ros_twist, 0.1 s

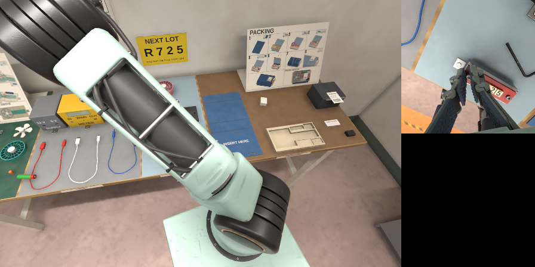R 400 118 54, 0 1 -100, 58 -82 -1, 9. Base. Camera -13 110 754, 52 -19 -83, -35 -94 0

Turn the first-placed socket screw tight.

twist: {linear: {x: -0.006, y: 0.006, z: -0.001}, angular: {x: -0.01, y: -0.06, z: 0.30}}
gripper: {position: 0.019}
cmd_vel: {linear: {x: 0.000, y: 0.000}, angular: {z: 0.00}}
